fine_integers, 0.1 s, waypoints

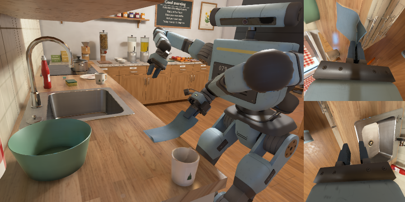R 452 -249 190, 52 29 -80, 85 -9 52, 26. L 416 50 63, 73 3 -68, -68 -2 -73, 3. Camera 898 666 396, -42 -85 -33, -90 43 4
45168,-24895,19012,20088,19947,9038,2558,41555,4987,6323,-17583,16976,-7339,279

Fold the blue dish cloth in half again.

45140,-24894,18948,20141,20061,8964,2558,40297,4990,8064,-18694,18057,-6081,24
